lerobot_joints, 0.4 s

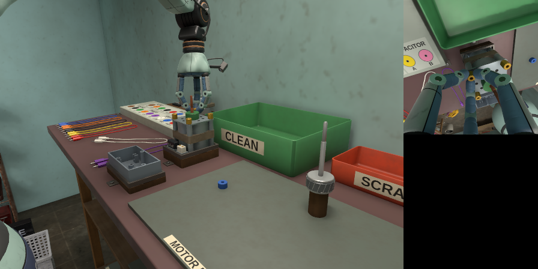R joints -23 44 69 -7 71 161, 530 213 123, -13 -13 -98, -69 -70 18, 9, tips 0 -12 146, 11 7 147, -11 6 146. Torso joints 288. Base. Camera 93 -427 300, 55 77 -31, 80 -59 -5
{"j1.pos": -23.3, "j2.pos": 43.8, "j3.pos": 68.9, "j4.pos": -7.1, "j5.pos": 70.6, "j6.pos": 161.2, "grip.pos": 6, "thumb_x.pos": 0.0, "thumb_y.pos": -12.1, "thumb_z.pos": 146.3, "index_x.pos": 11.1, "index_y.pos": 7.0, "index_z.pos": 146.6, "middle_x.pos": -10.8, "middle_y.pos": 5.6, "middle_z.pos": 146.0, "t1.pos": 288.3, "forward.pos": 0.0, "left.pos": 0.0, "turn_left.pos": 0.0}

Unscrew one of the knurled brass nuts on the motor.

{"j1.pos": -23.3, "j2.pos": 43.6, "j3.pos": 69.0, "j4.pos": -7.2, "j5.pos": 70.5, "j6.pos": 107.4, "grip.pos": 0, "thumb_x.pos": 0.0, "thumb_y.pos": -3.0, "thumb_z.pos": 142.3, "index_x.pos": -1.2, "index_y.pos": -1.9, "index_z.pos": 139.7, "middle_x.pos": 0.8, "middle_y.pos": -0.4, "middle_z.pos": 140.2, "t1.pos": 288.3, "forward.pos": 0.0, "left.pos": 0.0, "turn_left.pos": 0.0}
